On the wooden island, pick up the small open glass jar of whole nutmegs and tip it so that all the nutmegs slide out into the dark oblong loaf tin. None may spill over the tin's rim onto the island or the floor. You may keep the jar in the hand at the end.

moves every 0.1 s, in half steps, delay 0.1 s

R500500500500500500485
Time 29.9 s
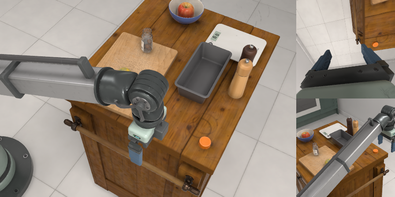C554 R504692354500600500550500587094e482643363

R498502510500504497500
R495504524502512493500
R489508550506526486500
R484514577511542479500
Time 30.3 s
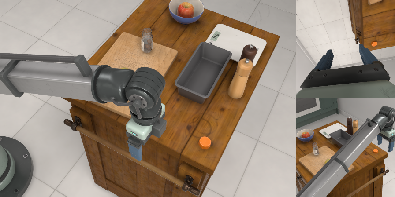C554 R504693357503600501554498584079e481643365

R482516595515550475500
R480516602520554474500
R480516602522552474500
R478516607525554474500
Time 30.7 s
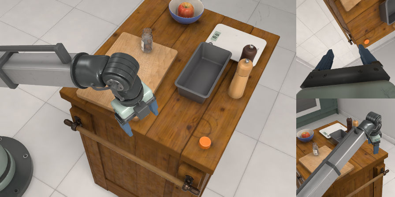C554 R500696376522597508578478559079e467648378

R480516608529554476500
R481516607532552476500
R481518604534550477500
R481520607536548478500
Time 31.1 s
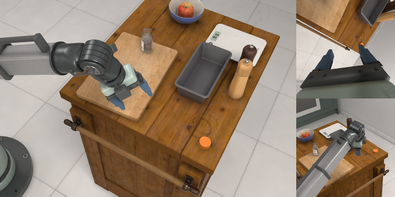C554 R496699395540591514587458525079e451655394

R483522605539546480500
R483522605542544481500
R484522607545544481500
R485524606546542482500
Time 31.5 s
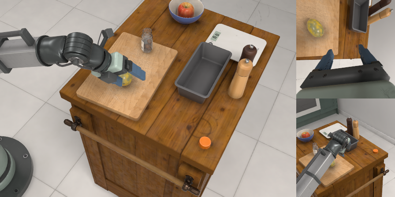C554 R492704420560577521580444477079e436666411

R487524607547538484500
R487526607550536484500
R487530607553534484500
R490532607553532484500
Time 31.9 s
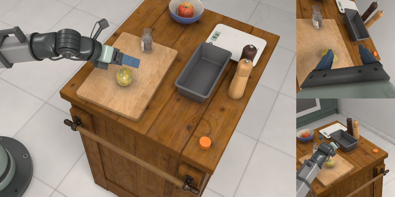C554 R489709442575561526561450439079e424679428

R491534609554528485500
R492536607556526487500
R494538606559522487500
R496538602556520487500
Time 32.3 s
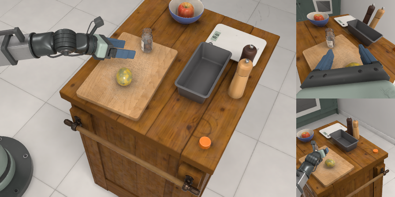C554 R488716464586541530542475413079e414695445

R498532583546514491500
R499522558531508493500
R500512530517504495500
R499506514
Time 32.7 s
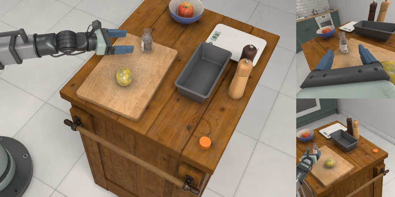C554 R487721479591527531533497406079e410708458

hold
hold
R503500500
R515508505
R529518511
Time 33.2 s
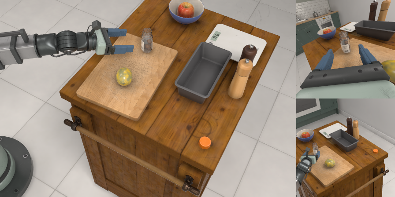C554 R487722481591525532533500406079e410709459

R549526518
R560528521
R565526524
R565522524501500501487
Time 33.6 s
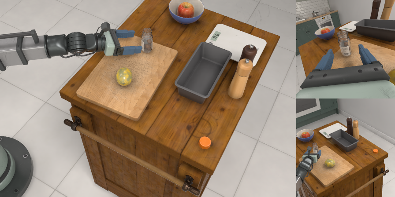C554 R494726483591525532533500406079e419713462

R557518521
R547516516500500500473
R531510510
R520504507
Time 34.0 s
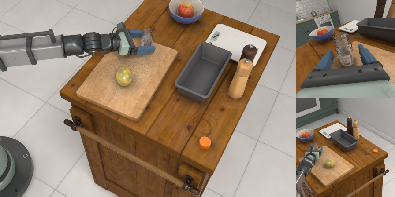C554 R508731488591526532533500406077e431716466

R508500503
hold
hold
R500500500500500500460
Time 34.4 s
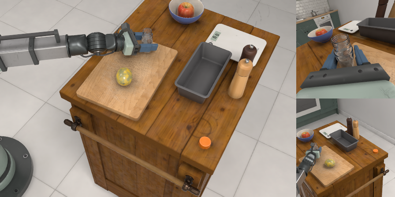C554 R511731489591526532533500406052e434717467

R500500500500500500460
R500500500500500500460
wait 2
R500500500500500500490
R500500500500500500490
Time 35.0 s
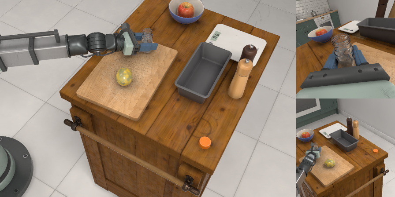C554 R511731489591526532533500406047e434717467

R500500500500500500490
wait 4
R501488499
R505470493496502498500
R518446478485504495500
R531434460471508492500
R551434437457512488500
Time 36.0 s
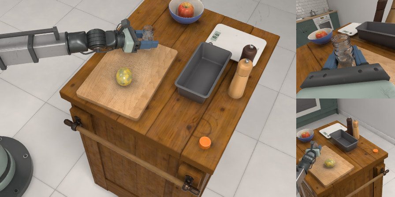C554 R511727488592526530532497405047e435712466

R564444422444514486500
R573456411436516486500
R573470411434518490500
R573482408432518494500
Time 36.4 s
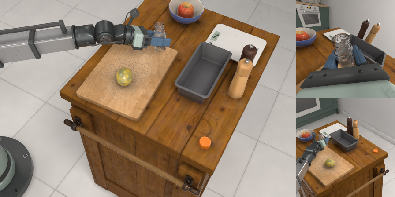C554 R524714472596525511521459412047e444702463

R571490408434518498500
R569496410435518503500
R570500411433520507500
R569508412433520513500
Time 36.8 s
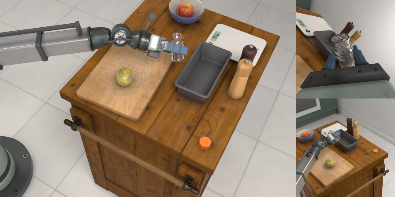C554 R539711454597523488511422438047e459701458

R567514414433520515500
R560518421438518519500
R554522429444516519500
R539518445458514517500
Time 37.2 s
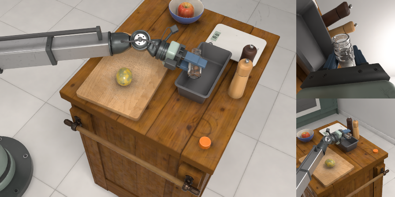C554 R553713436591522465514404478047e475703455

R523512466473510512500
R511506485
hold
hold
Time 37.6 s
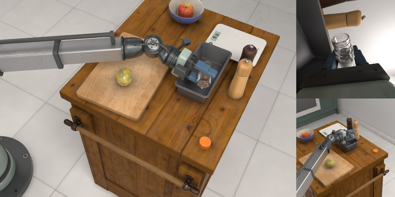C554 R558716428586520454522402498047e484706453

hold
R500500500
hold
hold
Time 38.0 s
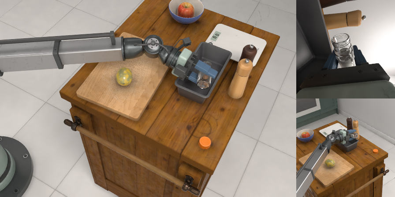C554 R558716428586520454522402498047e484706453

R519500583490498507500
R531500637483496511500
R512500551
R481498414500500500500
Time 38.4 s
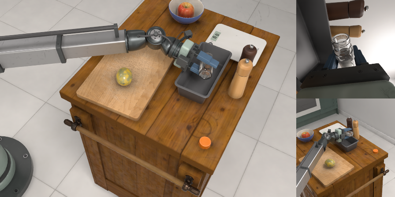C554 R562716443586521454526403504047e487706466

R490498466507500496500
R515500581507502496500
R508500539507502496500
R484500417507502496500
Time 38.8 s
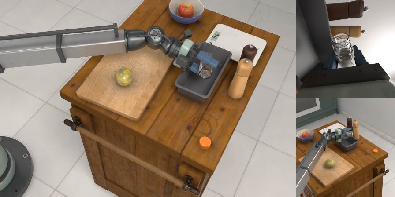C554 R561716443586521454525403502047e487706466

R493500463509500495500
R518500584507502496500
R507500534507504496500
R484498420507502496500
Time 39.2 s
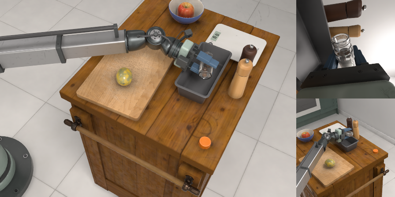C554 R561716439587521455522402497047e487706466

R492500464509500495500
R516500583509502495500
R507500534507504496500
R480498404507502496500
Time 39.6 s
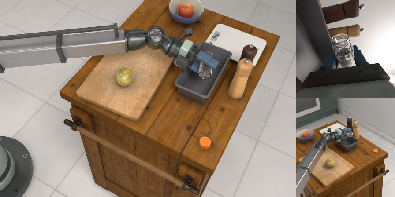C554 R562716443587521454518402491047e487706466

R473500384
R487500450
hold
R501498499
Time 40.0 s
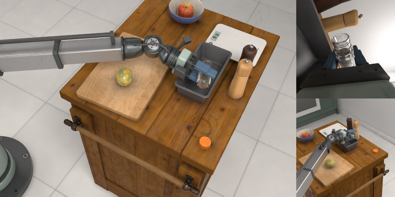C554 R558716429587520455516402487047e484706453

R500500500
hold
hold
hold
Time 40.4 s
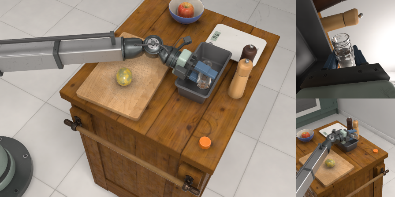C554 R559716428586520454517402487047e484706453

hold
hold
R518500581478496512500
R531500637462492521500
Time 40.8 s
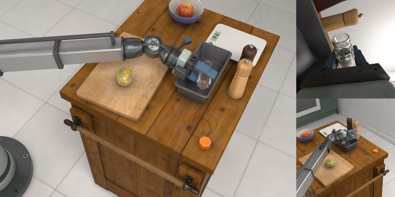C554 R559716428587520454517402487047e484706453

R511500547472494514500
R481498417494498503500
R490498466507500496500
R516500583512502495500
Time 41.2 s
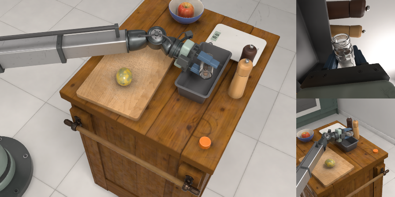C554 R560716435586520454525403504047e486706460

R510500537512504495500
R484500420512504495500
R492500461513502493500
R516500583510502493500
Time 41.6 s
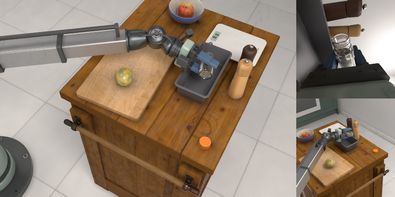C554 R560716435586521454522402496047e486706460

R507500531510504493500
R480498404510502493500
R473498381507500496500
R485500448
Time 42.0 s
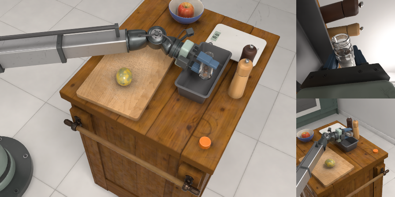C554 R560716434586520454517402488047e486706459

hold
R501500499
hold
R500500500
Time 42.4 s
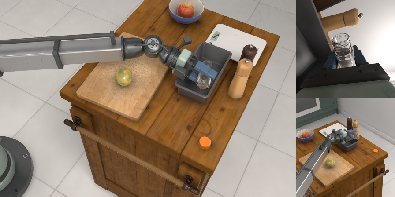C554 R558716428586521454517402487047e484706453

hold
hold
hold
R514506569520504519500
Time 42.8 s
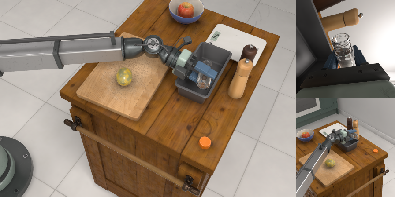C554 R558716428586521454517402487047e484706453

R526512638538506538500
R513514594543506553500
R481516458540502561500
R470512408533498559500
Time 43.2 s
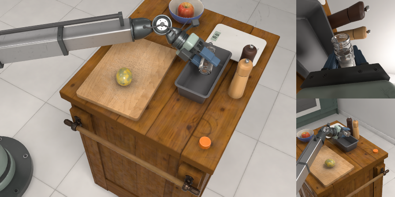C554 R562718445577547457536412468047e492694467

R496508522522496545500
R514504590512496527500
R496500496504498513500
R481498414500498506500
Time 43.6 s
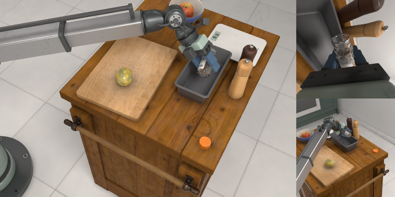C554 R560720445558575469561434456047e502681461

R500500506
R519500583496498498500
R500498492491498490500
R484494409486496475500
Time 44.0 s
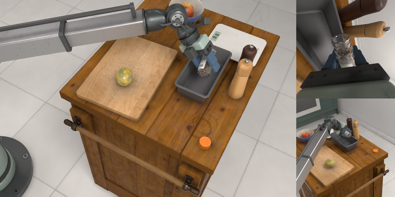C554 R560720445557576469564436458047e502681461

R503490486475496458500
R530486592466500445500
R517484539462500437500
R487482412465498438500
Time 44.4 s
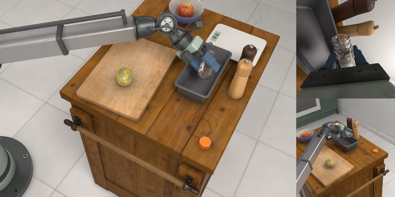C554 R561719443574554460545416470047e494691464

R474486374475496455500
R484494436488498478500
hold
R500500500
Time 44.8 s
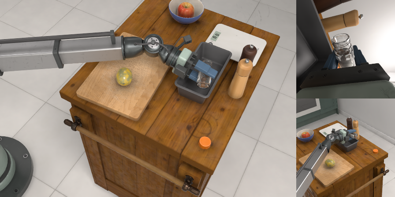C554 R558716429587521454517402487047e484706454

hold
R500500500
hold
R500500500494498503500
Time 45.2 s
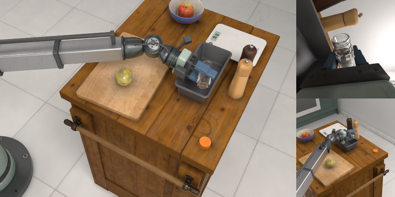C554 R558716428586521454517402487047e484706454

R500500500464490520500
R500500500429482538500
R500496500409478548500
R500494500407478550500
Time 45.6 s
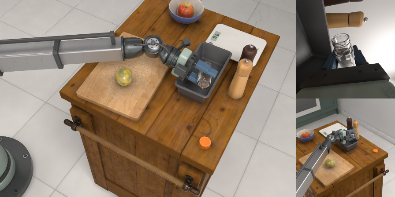C554 R558716428586521454529405512047e484706453

R500490500410478550500
R500490500416480544500
R500490500429484538500
R500492500445488529500
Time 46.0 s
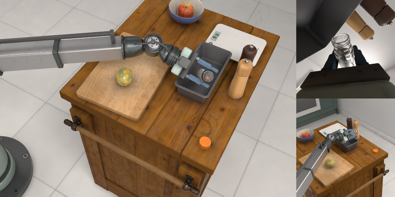C554 R558715428586521454549446568047e484704453

R500494500467492517500
hold
hold
R500500500
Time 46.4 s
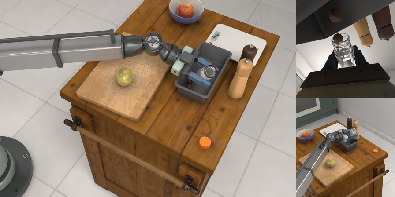C554 R558714428586520454550473582047e484704454

hold
hold
hold
hold
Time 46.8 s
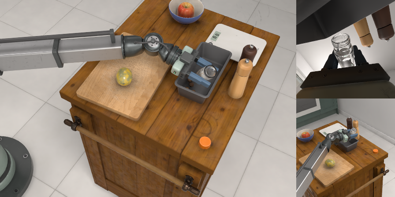C554 R558714428586520454550473582047e484704454

hold
R497494500517504492500
R493488501538508482500
R487482501561514469500
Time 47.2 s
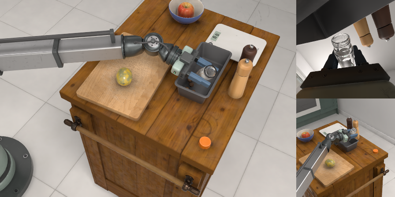C554 R558714428586520454550472582047e484703453

R482480501575520458500
R479478500587522453500
R477478502588522452500
R476478500587520453500
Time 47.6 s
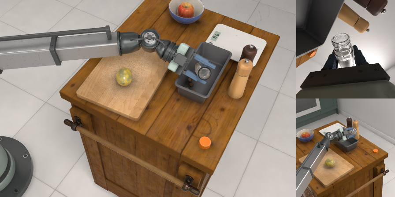C554 R555709429586521454543423547047e481700454

R474478502588520452500
R475480499587520453500
R473480500590522453500
R476482500574516465500
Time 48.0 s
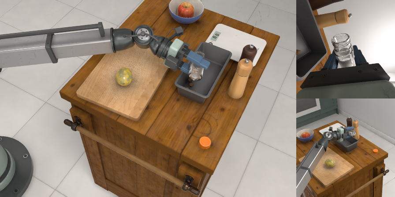C554 R550705429587520454515402485047e475696454

R486490499540508482500
R496498498513502496500
hold
hold
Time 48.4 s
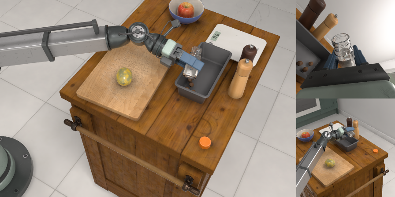C554 R547703429586522455498412452047e472693453

hold
hold
hold
hold
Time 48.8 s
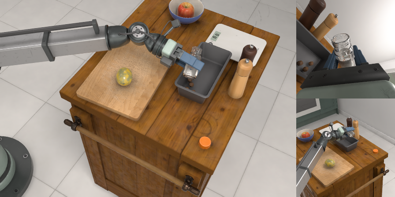C554 R547703429586523455498412452047e472693453

hold
hold
hold
hold
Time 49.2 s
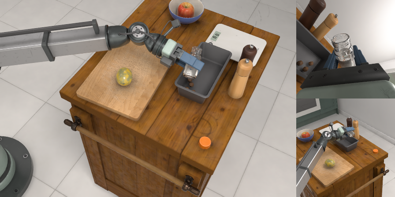C554 R547703429586523455498412452047e472693453

done
